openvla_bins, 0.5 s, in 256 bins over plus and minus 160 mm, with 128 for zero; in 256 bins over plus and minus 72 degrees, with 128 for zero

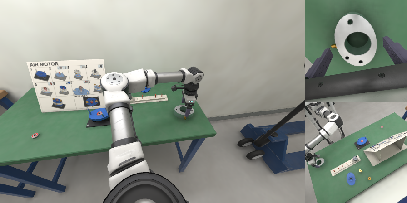R 198 38 675, 0 73 69, 4 -68 73, 104. Camera 547, 0 -73 -69

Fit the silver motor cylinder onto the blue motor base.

128 137 136 128 128 128 242
